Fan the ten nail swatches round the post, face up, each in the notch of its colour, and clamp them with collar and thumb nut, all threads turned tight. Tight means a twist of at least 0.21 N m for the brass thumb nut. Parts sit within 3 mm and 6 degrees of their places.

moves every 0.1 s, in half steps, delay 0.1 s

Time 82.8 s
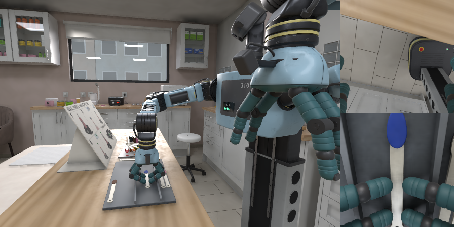C509 R484586406500600500598500518005t519490610i519511609m481510609r481489609e488519482 L543522316500600500458500591112t519566631i519434631m481434631r481566631e619474314

Rt500501498i500498498m500498498r500502498
Rt500503498i500495497m500495497r500505497
Rt500503497i500495496
Ri500496497
hold
hold
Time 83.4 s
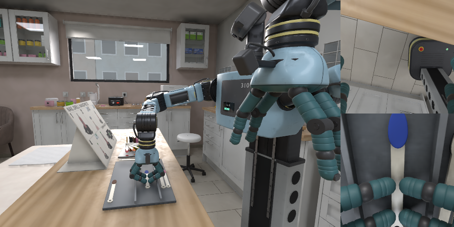C509 R484585406500600500598500517002t519491609i519510609m481509609r481491609e488519482 L543522316500600500458500591112t519566631i519434631m481434631r481566631e619474314

R501482502
R500462506500502500500
R498442526500512500500
R494436554500524500500
R489436596500540500500
R484438627500554500500e514464624
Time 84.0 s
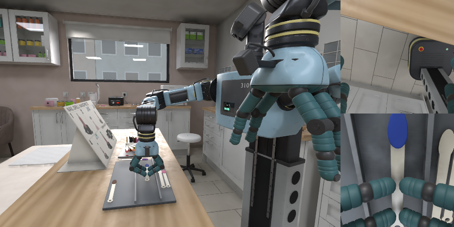C509 R484578409500600500599500512002t519491609i519510609m481509610r481491609e488516486 L543522315500600500458500591112t519566631i519434631m481434631r481566631e619474314

R481444651502562499500
R480448662501564497500
R480458666501568497500
R481468670501572497500
R481478670501576497500
